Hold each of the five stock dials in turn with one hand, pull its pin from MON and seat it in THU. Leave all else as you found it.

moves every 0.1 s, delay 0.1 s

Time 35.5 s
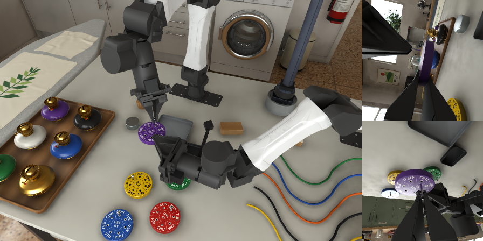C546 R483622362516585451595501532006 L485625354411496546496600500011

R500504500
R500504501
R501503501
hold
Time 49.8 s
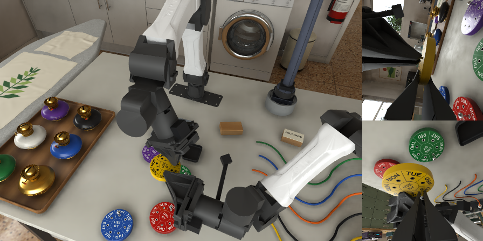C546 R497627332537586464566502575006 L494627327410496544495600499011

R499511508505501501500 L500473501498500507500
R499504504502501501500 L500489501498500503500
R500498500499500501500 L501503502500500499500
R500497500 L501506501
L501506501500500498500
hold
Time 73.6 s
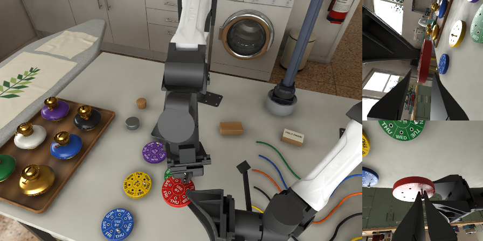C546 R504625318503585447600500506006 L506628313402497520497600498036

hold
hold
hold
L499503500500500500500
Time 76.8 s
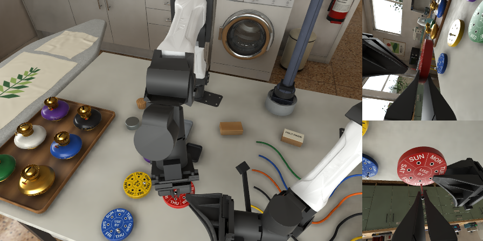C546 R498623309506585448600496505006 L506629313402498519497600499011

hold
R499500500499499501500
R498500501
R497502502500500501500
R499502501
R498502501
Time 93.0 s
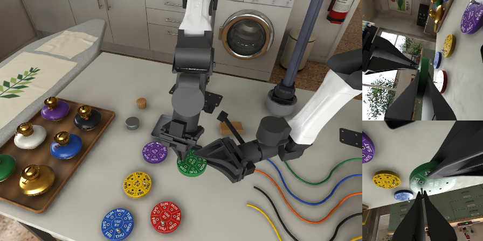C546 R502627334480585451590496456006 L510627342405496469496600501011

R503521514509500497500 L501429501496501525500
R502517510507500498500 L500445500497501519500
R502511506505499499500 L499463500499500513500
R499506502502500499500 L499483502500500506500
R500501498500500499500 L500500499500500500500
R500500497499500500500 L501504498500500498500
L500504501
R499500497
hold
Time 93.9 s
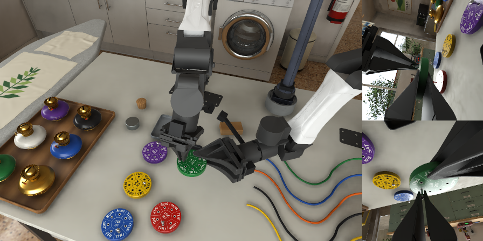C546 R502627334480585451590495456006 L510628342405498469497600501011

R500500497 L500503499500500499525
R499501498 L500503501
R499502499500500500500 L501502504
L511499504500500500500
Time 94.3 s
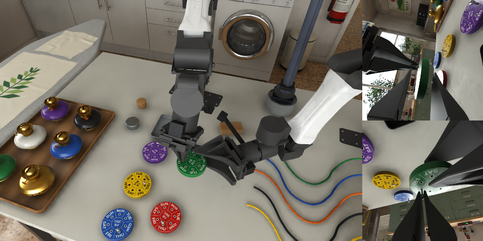C546 R502628334480585450589495456006 L510628342405498469497600501036

R499501499500498500500 L521494507499500501500
R494500500499492501500 L524491508
R488502501498486502500 L521490507499499502500
R483515502499483502500 L514493505
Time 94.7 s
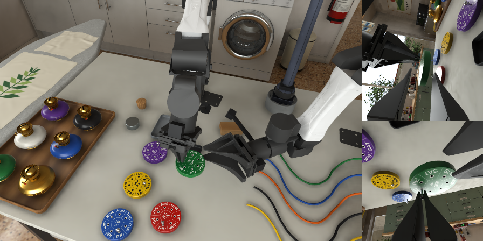C546 R500628334483585450592496462006 L517627344405498469497600500036

R481529501499481502500 L508496503
R485538499499481501500
R491539495499481501500
R497528493498481501500 L501497501
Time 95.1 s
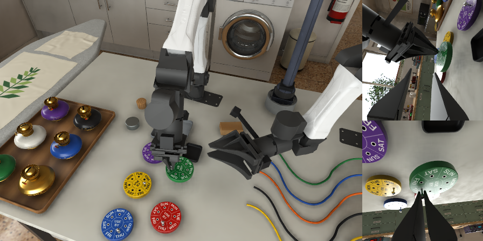C546 R494640335495585447599498486006 L520627345405497468497600500036

R500516493498482501500
R502510498500488500500
R502511503502495499500
R501508504
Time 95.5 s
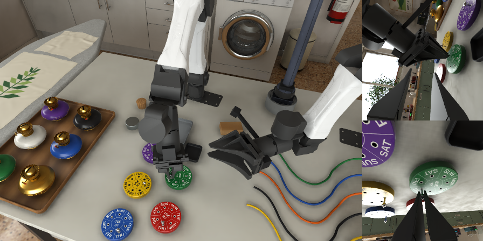C546 R494648334505584446600499506006 L520627345405497468497600500036

hold
hold
R501504503501500500512
hold
R499504503
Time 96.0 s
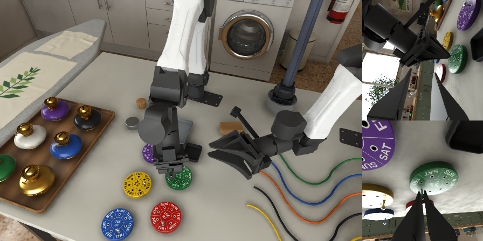C546 R495648334505584446600498507008 L520627345405497468497600500036

hold
R500502501501500500500
hold
R500502501
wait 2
R499493499500500500500 L501497500
R499485497499499500500 L502498500500500500500
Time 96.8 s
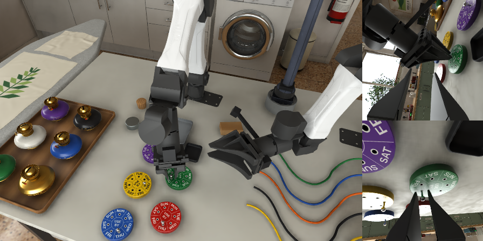C546 R495648334505585447600498507018 L520627345405497468497600500036

R498480497
R499479499 L502496502
R501473506 L507485502
R504468515 L515473503
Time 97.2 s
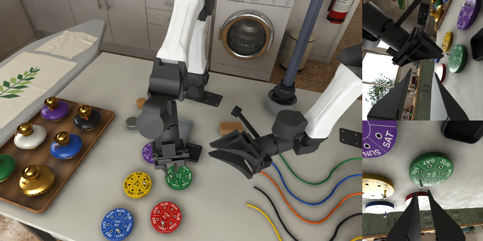C546 R495642334506584447600498507018 L521626345405497468497600500036

R506468524 L523466506
R506476528500501500500 L527471505
R505487521 L520485505
hold
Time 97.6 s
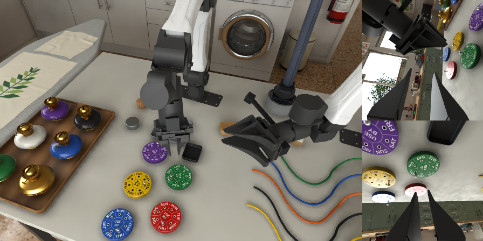C546 R497631343505584446600498507018 L529614347405496468496600500036

hold
hold
R503489511500500500540 L511491502500500499539
R505478520500500500540 L521482504
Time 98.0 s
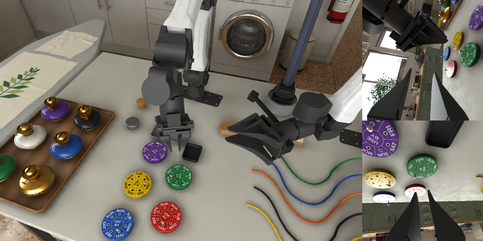C546 R498630344506584446600498507018 L530614347405497468496600500037

R505474524499500500540 L524476506500501500500
R504480519499500500533 L518480505
R502489512 L511491503
hold
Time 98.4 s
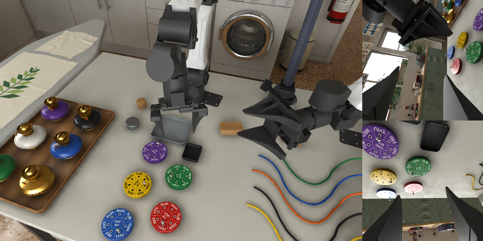C546 R500622352506584446600498507075 L538605349405497469496600500075

L502501500
hold
hold
hold
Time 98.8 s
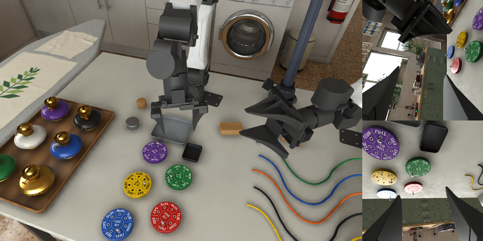C546 R500621353506584446600498507075 L539605349405497469497600500075

hold
hold
hold
hold
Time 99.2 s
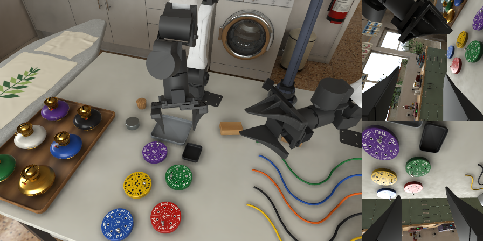C546 R500621353506584446600498507075 L539605349405497469497600500075

hold
hold
hold
hold
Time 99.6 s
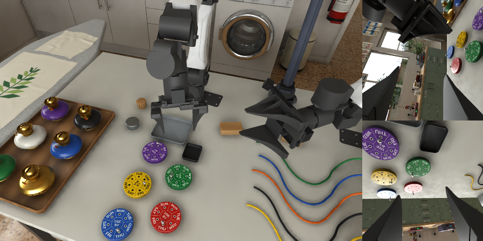C546 R500621353506584446600498507075 L539605349405497469497600500075

done
